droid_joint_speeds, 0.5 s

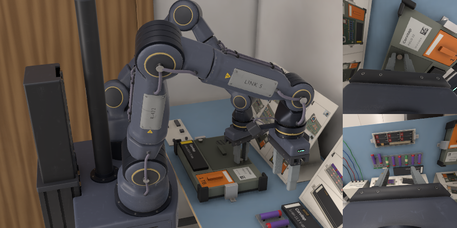R joints 8 4 -4 105 -21 68 -4, 375 -342 242, 0 0 -100, 0 100 0, 60. L joints -30 48 -6 103 -22 40 152, 425 24 62, 0 0 -100, -95 -31 0, 22. Torso joints 538. Base. Camera -84 -1099 845, 21 87 -45, 97 -25 -3

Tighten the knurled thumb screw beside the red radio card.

[0.00, 0.00, 0.00, 0.00, 0.00, 0.00, 0.00, 0.45, -0.09, 0.02, -0.12, -0.01, 0.14, -0.02, 0.19, 1.00, 0.001, 0.000, 0.000, 0.000]
